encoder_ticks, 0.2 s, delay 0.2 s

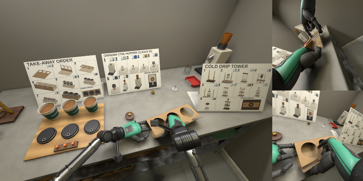R joints -14 5 -17 132 -19 -71 44, 401 -134 68, 19 18 -97, 92 -39 11, 52, tips 13 -1 124, 15 90 126, 6 44 74, -10 40 66, -21 38 54. L joints 5 23 -33 99 65 -36 -56, 405 -14 -23, 24 -36 -90, -39 81 -43, 0, tips 50 -86 78, 18 -117 119, 5 -41 64, -16 -112 119, -18 -39 54. Torso joints 289. Base. Head 2 37. Camera 118 2 571, 74 2 -67, 3 -100 0
1885,2103,1851,3545,1827,1241,2545,52,13,-1,124,15,90,126,6,44,74,-10,40,66,-21,38,54,2099,2314,1674,3179,2783,1643,1413,0,50,-86,78,18,-117,119,5,-41,64,-16,-112,119,-18,-39,54,289,0,0,2048,2068,2474

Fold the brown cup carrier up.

1989,2117,1842,3495,1887,1151,2553,50,15,1,124,14,89,126,6,44,75,-10,40,66,-21,38,54,2111,2306,1670,3159,2753,1622,1444,0,50,-86,78,18,-110,122,5,-41,64,-16,-97,124,-17,-39,55,289,0,0,2048,2068,2474
